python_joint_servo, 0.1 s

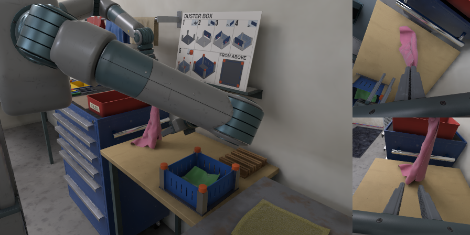R joints 61 39 -92 101 111 -33 -60, 523 10 971, -8 82 -57, 100 9 0, 35. L joints 111 37 -122 121 -91 58 36, 538 157 1105, 10 -10 -99, 71 71 0, 2. Torso joints 877. Base. Camera -32 -847 1428, 54 77 -36, 82 -57 1
right.servo_j([1.069, 0.678, -1.603, 1.762, 1.934, -0.577, -1.049])
right.gripper.move(0.035)
left.servo_j([1.932, 0.647, -2.137, 2.112, -1.583, 1.018, 0.625])
left.gripper.move(0.002)
torso.move(0.877)
base.move(0.000, 0.000, 0.000)

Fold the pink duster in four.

right.servo_j([1.086, 0.688, -1.688, 1.821, 1.800, -0.402, -0.860])
right.gripper.move(0.032)
left.servo_j([1.932, 0.647, -2.138, 2.112, -1.584, 1.017, 0.626])
left.gripper.move(0.005)
